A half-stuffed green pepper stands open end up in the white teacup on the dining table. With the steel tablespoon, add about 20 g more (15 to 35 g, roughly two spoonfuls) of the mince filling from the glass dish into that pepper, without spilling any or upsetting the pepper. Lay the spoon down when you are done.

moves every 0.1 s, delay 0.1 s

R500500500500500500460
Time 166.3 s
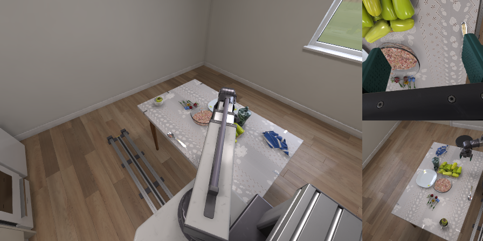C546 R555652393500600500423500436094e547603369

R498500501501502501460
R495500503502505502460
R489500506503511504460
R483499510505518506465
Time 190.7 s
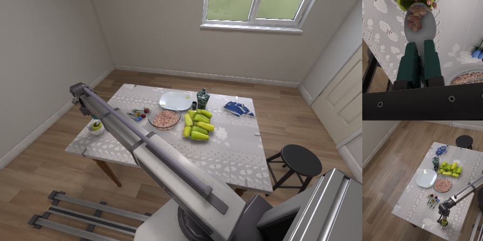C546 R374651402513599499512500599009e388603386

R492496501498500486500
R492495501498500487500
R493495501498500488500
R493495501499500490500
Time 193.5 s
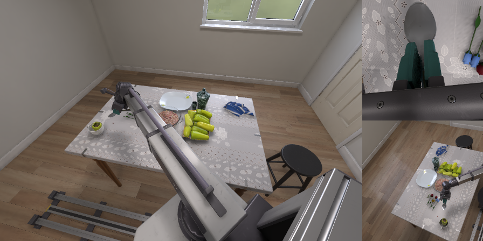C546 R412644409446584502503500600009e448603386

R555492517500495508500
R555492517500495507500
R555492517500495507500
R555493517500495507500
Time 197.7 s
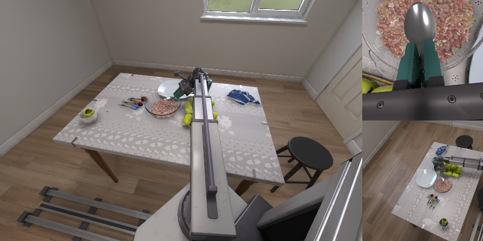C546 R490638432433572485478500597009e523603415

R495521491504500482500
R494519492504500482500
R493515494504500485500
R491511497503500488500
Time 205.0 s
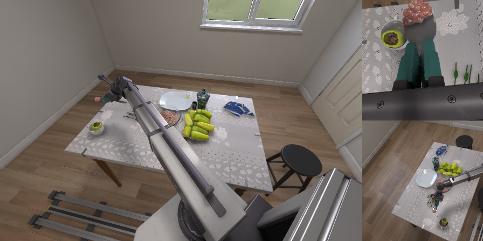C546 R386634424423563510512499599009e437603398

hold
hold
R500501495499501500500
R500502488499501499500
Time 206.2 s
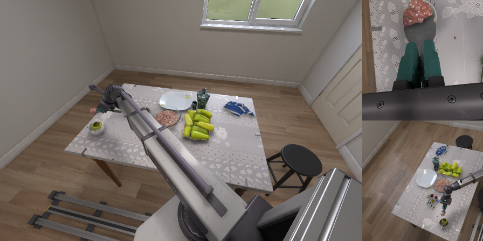C546 R384639402434575509513500599009e432603379

R497514496498499486500
R496516499498500484500
R495517501498500482500
R494516501498500480500
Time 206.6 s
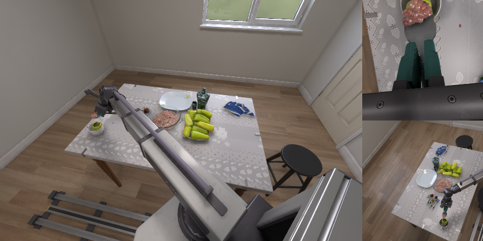C546 R383645401450587507513500599009e423603379

R493514501497500479500
R492512501497500479500
R491510501497500480500
R490508501498500480500
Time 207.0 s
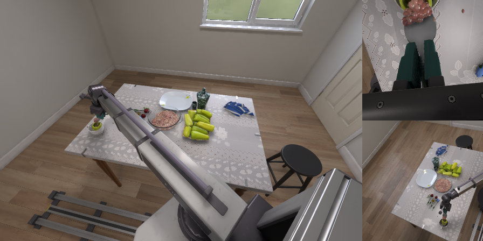C546 R379651402479598503513500599009e409603383

R490506501498500481500
R491503501498500482500
R492501501498500484500
R492499501498500485500
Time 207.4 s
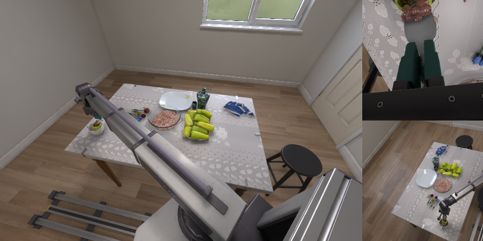C546 R376652402503600500512499599009e394603385

R491498501498500485500
R490497501498500485500
R491496501498500486500
R492496501498500487500
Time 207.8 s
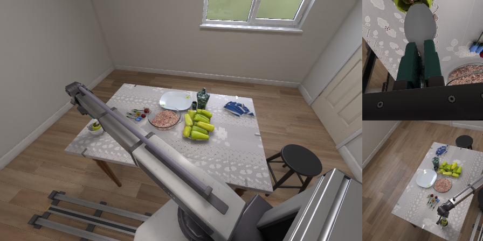C546 R373651403520598498513500599009e382603388

R493495501499500489500
R494495501499500490500
R496496501499500492500
R497497501499500494500
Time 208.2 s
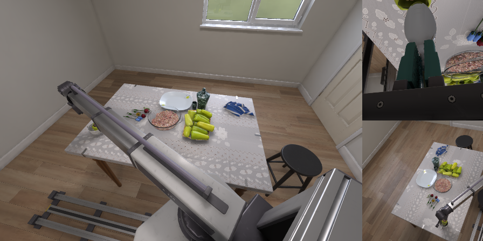C546 R370649403533594496512500599009e374603389

hold
R499499500
hold
R501501500501500502500
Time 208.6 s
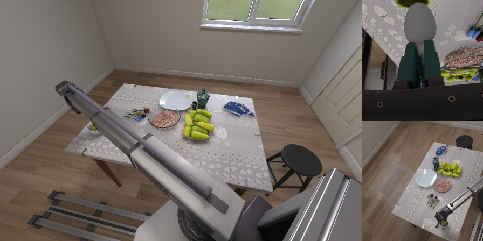C546 R370648403536593496512500599009e372603390

R504504499501500506500
R507506499501500511500
R510507499502500516500
R512507499502500519500
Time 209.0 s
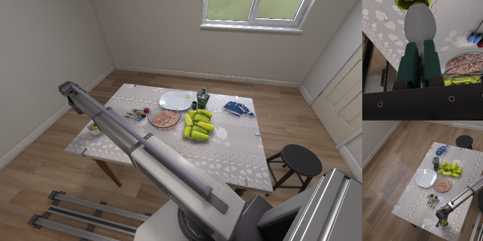C546 R372650403523597497512500599009e380603388

R512505498503500520500
R512503498503500521500
R511501499503500521500
R511498498502500521500
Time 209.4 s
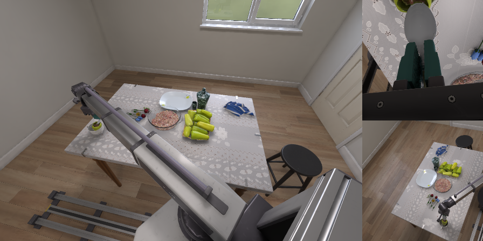C546 R377652402496600501513499599009e397603385

R510496499502500520500
R511493498502500520500
R515491494502500519500
R521489488502499519500
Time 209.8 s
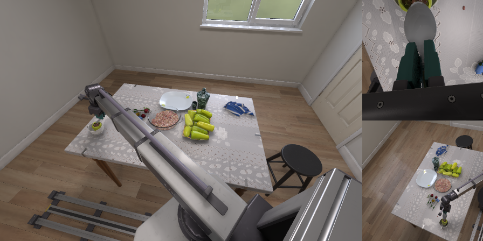C546 R382649400467594504513500599009e413603381

R529487480503499519500
R536485476503499520500
R540483471502499519500
R542482469501498519500
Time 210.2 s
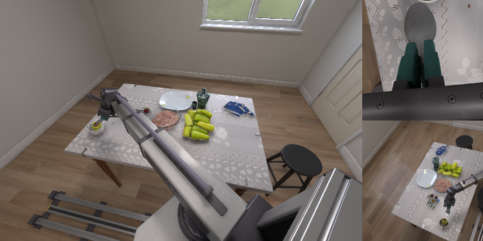C546 R394644392446584507511499599009e436603370

R542482468501498517500
R541482468501498516500
R537483471501498514500
R532485474501498512500
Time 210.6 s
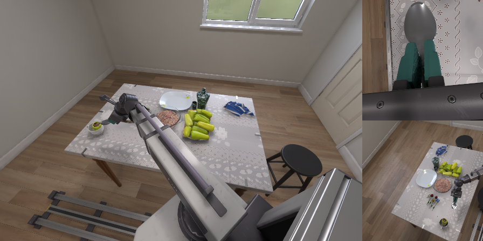C546 R411636379427568507509500600009e459603356

R523489481501499508500
R516493487500499505500
R508496494500499503500
hold
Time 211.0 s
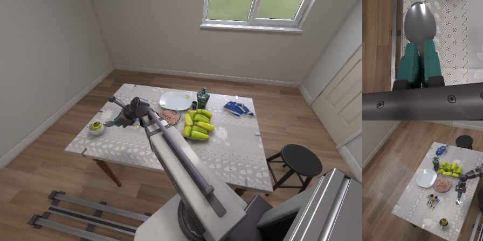C546 R417634374422563506508500600009e468603350

R500500500500500500500
hold
R500500500
R500501500
R500505500e500505500
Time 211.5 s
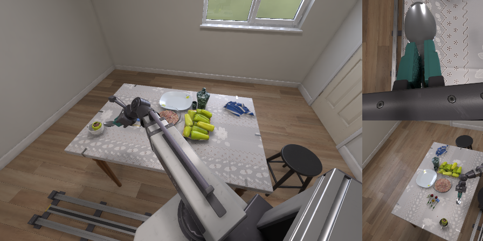C546 R417634374423563506508500600009e468603350

R500511500e500511500
R500518500e500518500
R500523500e500522500
R500528500e499524500
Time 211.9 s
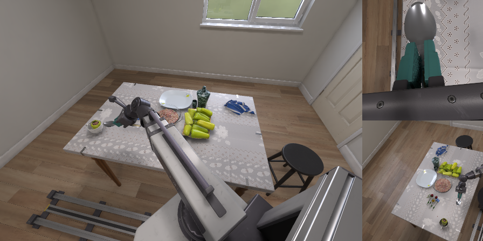C546 R417634374423563506508500600009e468602350

R500531500e498525500
R500530500e498525500
R500530500e499524500
R500528500e500524500
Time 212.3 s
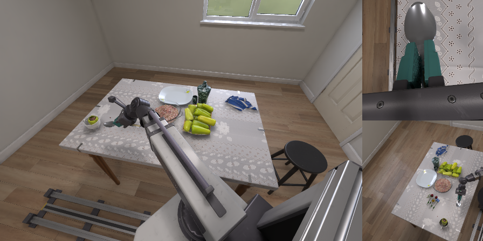C546 R417634374424565506508500600009e468602350

R500528500e500525500
R500529500e500525500
R500529500e500525500
R500528500e500524500
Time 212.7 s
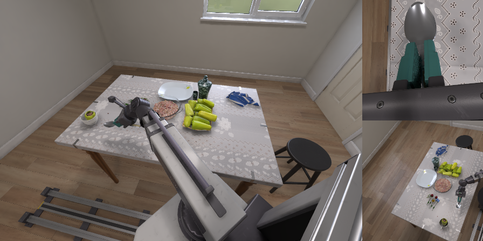C546 R417634374424565506508500600009e468602350

R500528500e500524500
R500529500e500525500
R500528500e500524500
R500528500e500524500
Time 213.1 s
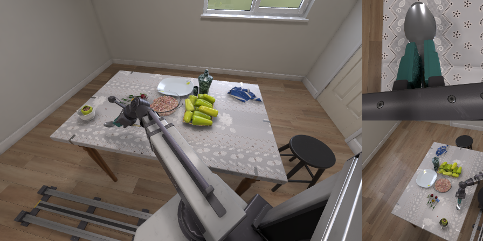C546 R417634374424565506508500600009e468603350

R501529500e500525500
R500528500e500525500
R500525500e501524500
R500520500e502523499
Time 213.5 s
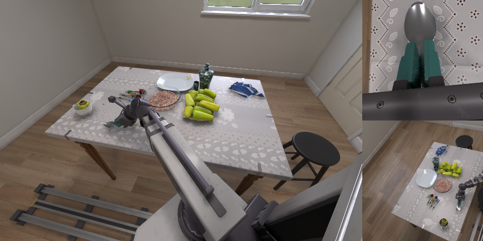C546 R417634374423564506508500600009e468603350

R501513500e502515499
hold
hold
R500500500500500500534
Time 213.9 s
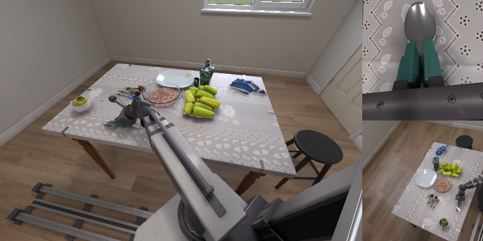C546 R417634374423563506508500600009e468603350

hold
hold
hold
hold
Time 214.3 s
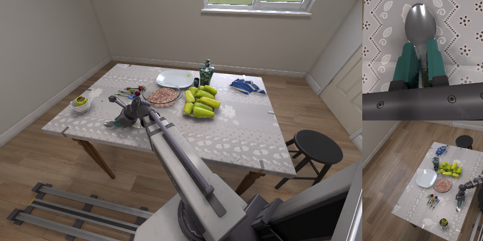C546 R417634374423563506508500600028e468603350

hold
hold
hold
hold
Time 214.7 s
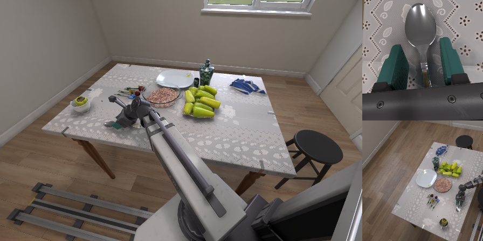C546 R417634374423563506508500600043e468603350

hold
R500500500
R500496500e500496500
R500489500e500489500
R500480500e500481500
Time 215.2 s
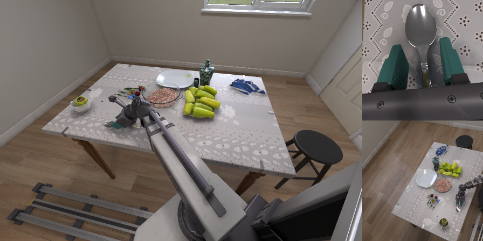C546 R417634374423563506508500600043e468604350

R500473500e501476500
R500468500e502475499
R500469500e502475499
R499470500e501476500
